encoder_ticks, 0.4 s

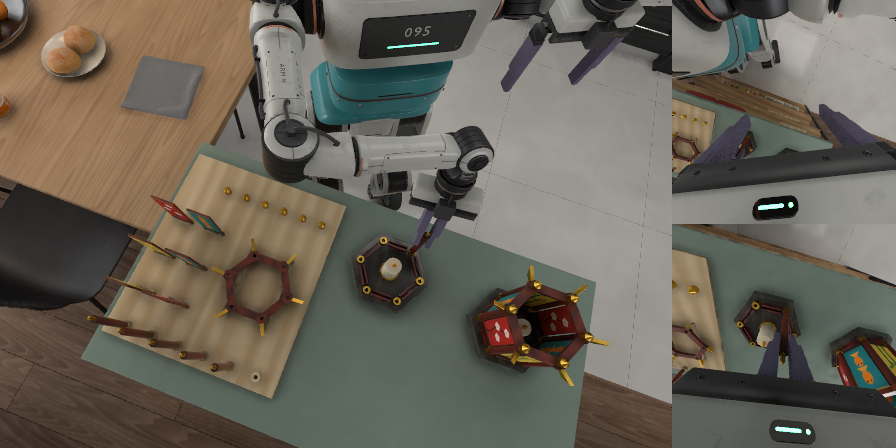R joints 94 6 -95 96 -105 93 -66, 463 9 963, 31 -13 -94, 40 91 0, 15. L joints 124 61 -73 130 136 -112 81, 241 236 1183, 0 0 -100, 0 100 0, 128. Torso joints 391. Base. Camera 674 -260 1772, -32 10 -94, 16 99 5
3113,2118,964,3137,853,3101,1292,15,3463,2741,1221,3522,3597,771,2968,128,391,0,0,2048

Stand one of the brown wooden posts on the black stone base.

3113,2118,962,3138,852,3100,1293,32,3463,2741,1220,3521,3597,771,2968,128,391,0,0,2048
